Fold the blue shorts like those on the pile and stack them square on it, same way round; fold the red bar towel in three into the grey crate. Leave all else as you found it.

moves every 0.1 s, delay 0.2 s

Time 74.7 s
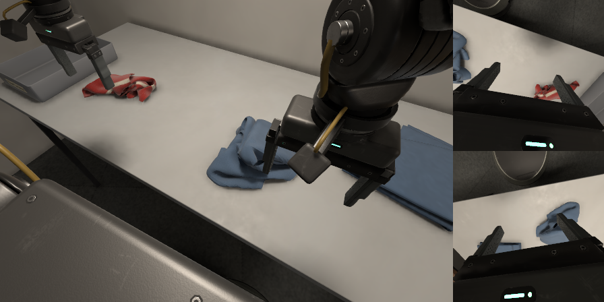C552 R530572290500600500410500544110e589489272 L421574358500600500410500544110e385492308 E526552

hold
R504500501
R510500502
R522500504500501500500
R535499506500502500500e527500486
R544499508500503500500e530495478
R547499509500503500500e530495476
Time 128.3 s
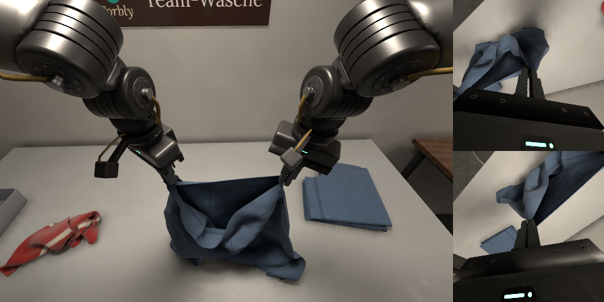C542 R531595326486599507410484540002e598508309 L470596326513599511422503563006e404507308 E500542

R504539514e495524515 L499540513
R504540516500502499500 L499540515499499501500
R503540517 L498539517499499501500
R503539518499501499500 L498539518499498501500
R503538519 L498538519
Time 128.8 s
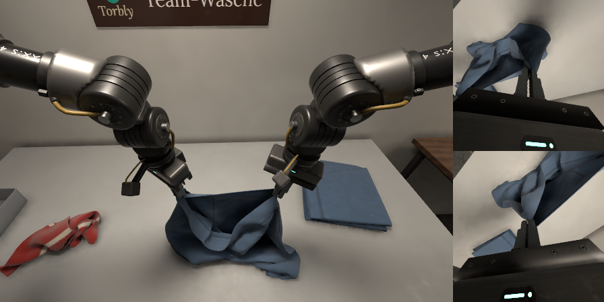C542 R532615333486599506410485540002e596521317 L471615333513599509422505562006e407522317 E500542

R504537520 L498538520500498501500e509527511
R503536521 L498537521499498501500e511526510
R503536522500501499500 L498536521499498501500e510527509
R503535522 L498535522499498501500e509527508
R503533523499501499500 L498534523499498501500e510525507
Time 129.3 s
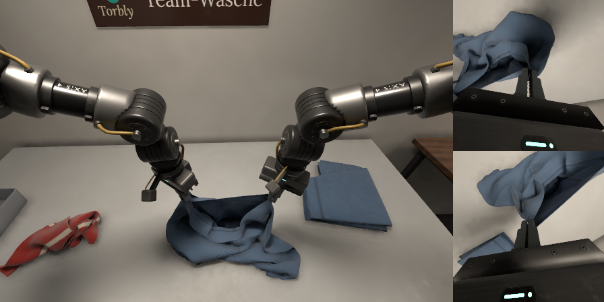C542 R532633343486599505410485540002e592535323 L471633344513599508419506558006e411536322 E500542

R503531524 L498532524499499501500
R503531525499501499500 L498531525499499501500
R503530526e479519507 L498530526499498501500
R502529528499501498500e472512507 L498529527498498501500
R502527530499501498500e466507507 L497528530498498501490
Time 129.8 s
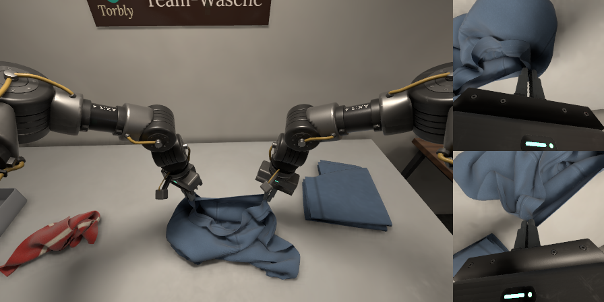C542 R532649355486599502410486540002e585547326 L471649356513599506417508555006e417548326 E500542

R502527531498501499500e464512506 L497528531498497501500
R502524533e464516504 L497525532498497501500
R503523530499501499500e467522503 L498524529498498501500
R503516524499501498500e473519501 L498517524499499501500e525526498
R502510516e480515501 L498511516500499501500
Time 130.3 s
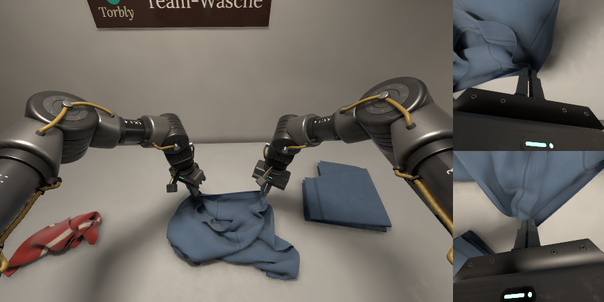C542 R532661369486599499409487541002e571553328 L471661370513599503414510551005e428559327 E500542

R502505508 L497506507
L497503502500500501500
R502502499 L497502499
hold
hold
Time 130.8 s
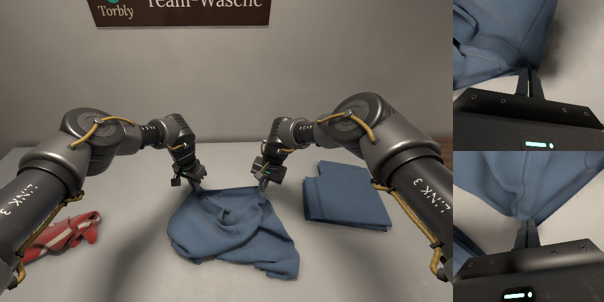C542 R532665377487599499409489540002e563558328 L471665377514599502413511549005e436566327 E500542

hold
hold
hold
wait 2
R502505499500503499500 L498506500500501502500
R502509499500505499500 L499511500500501503500
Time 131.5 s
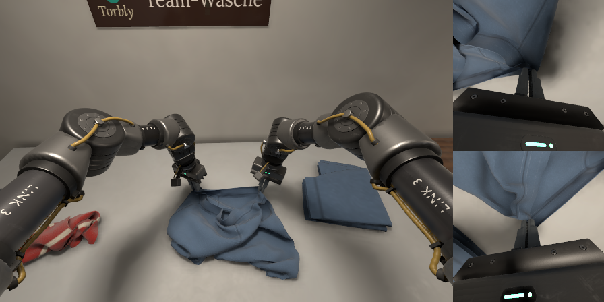C542 R532665377487599499409488540002e563558328 L471665377514599502413511549005e436566327 E500542

R502513499499506499500 L500514499500501504500
R501512500499505500500 L500515499
R501513499499505500500 L500515499499500503500
R500511499500505499500 L499514499499500503500e516518495
R501508499500504499500 L500509499
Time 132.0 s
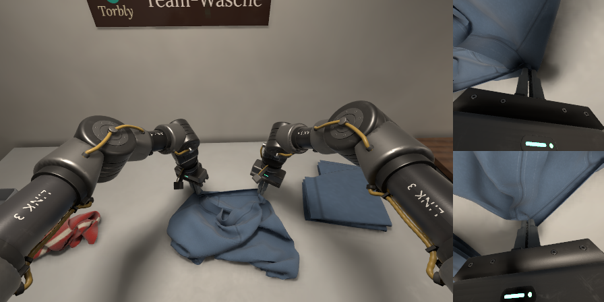C542 R532670377486599498412488547002e562563328 L472671377510599501413508549005e442571326 E500542

L499505499500501502500
hold
hold
hold
hold
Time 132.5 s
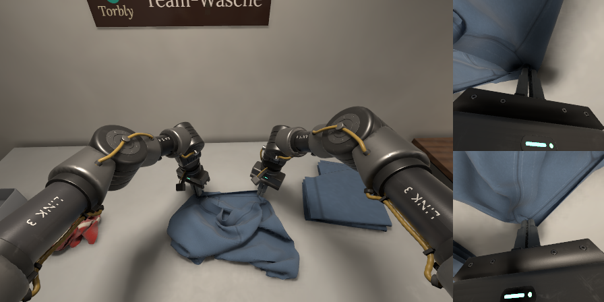C542 R532672377486599499414488549002e562565328 L472673378508600501413507549005e445574325 E500542

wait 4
L500500500500500500500
hold
hold
hold
L499502499500501501510
L499502499500501501508
hold
L499502499500500500500
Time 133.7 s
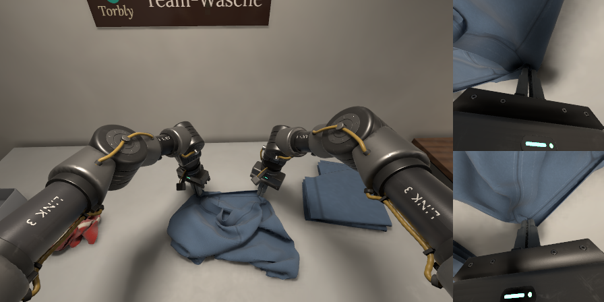C542 R532672377486599499414489549002e562565328 L472673378508600501413507549008e445574325 E500542

L500501499
hold
L500500499500500500514
hold
hold
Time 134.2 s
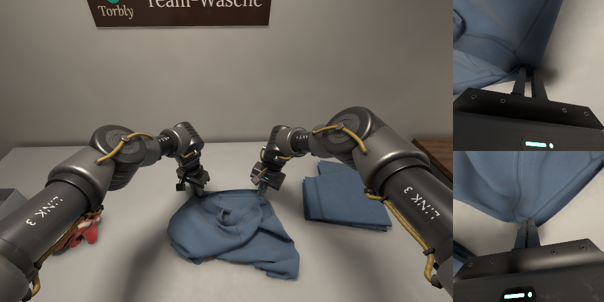C542 R532672377487599499414489550002e562565328 L472673378508600501413507549013e445574325 E500542

hold
L500500500500501500513
hold
hold
hold
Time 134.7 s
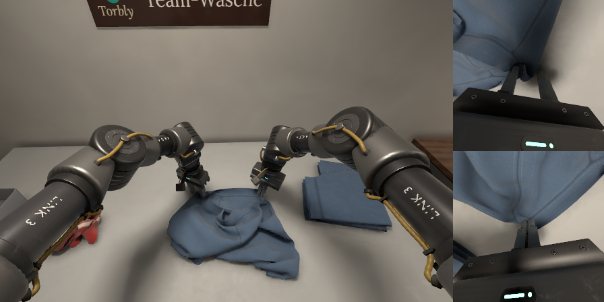C542 R532672377487599499414489550002e562565328 L472673378508600501413507549040e445574325 E500542

hold
L499497499
L499492498500500501500
L499484499
L501477498
L502473497500501501500
L504472495500502502500
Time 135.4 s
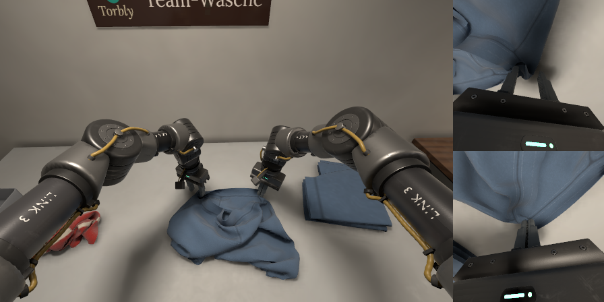C542 R532672377487599499414489550002e562565328 L472667377507600501413506549040e442569326 E500542

L505474492500504504500
L506476489499505505500
L506483490499505505500
L504489493499503504500
L502495496
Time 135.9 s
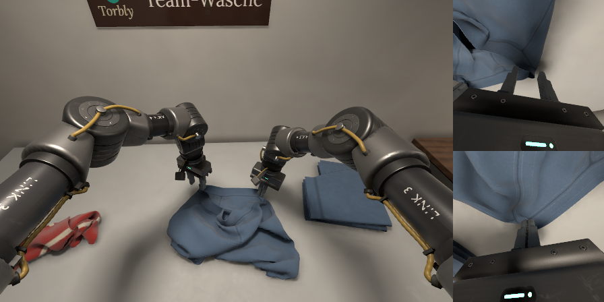C542 R532672377487599499414489550002e562565328 L474655373501600500416501555040e441559327 E500542

hold
hold
hold
L500499500500503500500
L501499500500507500500
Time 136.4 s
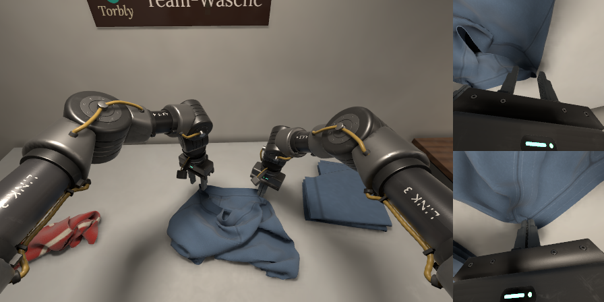C542 R532672377487599499414489550002e562565328 L475654372499600500417500556040e442558327 E500542

L501500500500512500500
L501500500500515500503
L502500500500518500500e504494500
L502500500500520500500
L502500499500520500500
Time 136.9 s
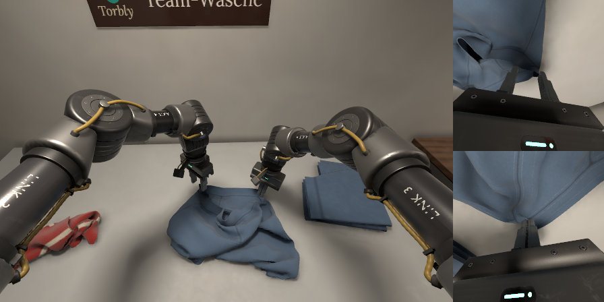C542 R532672377487599499414489550002e562565328 L475654372499600500431500572043e443556327 E500542

L502500499500520500500
L502500499500520501500e503502500
L502500500500520501500
L502500499500520500500
L502500499500520500503e503501500
